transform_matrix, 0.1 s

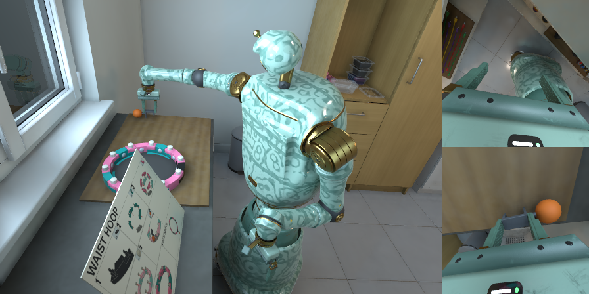R 373 -730 836, 0 1 -100, 94 -33 0, 50. L 254 237 690, 0 0 -100, 0 -100 0, 110. Base. Camera 697 665 1533, -42 -73 -54, -89 45 8
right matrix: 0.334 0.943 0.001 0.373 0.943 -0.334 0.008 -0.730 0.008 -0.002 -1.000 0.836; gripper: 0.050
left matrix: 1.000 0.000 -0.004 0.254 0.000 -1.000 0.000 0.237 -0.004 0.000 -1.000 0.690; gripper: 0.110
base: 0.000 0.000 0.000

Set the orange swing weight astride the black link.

right matrix: 0.334 0.942 0.002 0.374 0.942 -0.334 0.008 -0.730 0.008 -0.001 -1.000 0.843; gripper: 0.040
left matrix: 1.000 0.000 -0.005 0.254 0.000 -1.000 0.000 0.237 -0.005 0.000 -1.000 0.690
